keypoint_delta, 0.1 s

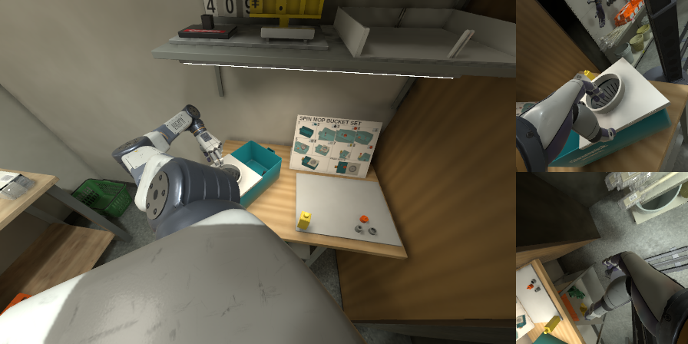R 378 538 -248, -11 40 91, 39 86 -33, 96, tips 15 -12 123, 21 106 124, 4 106 125, -13 107 122, -28 104 102. L -199 563 543, 14 98 -16, -72 21 67, 67, tips 15 -5 124, 24 -87 125, 6 -87 125, -10 -41 61, -22 -41 55. Base. Head 62 49. Camera 752, 0 76 65, 100 0 0

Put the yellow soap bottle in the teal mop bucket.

R500500500 L517474480505497516500505521t500498500i500500500m500500500r500500502l501502503 B500500500 E500500
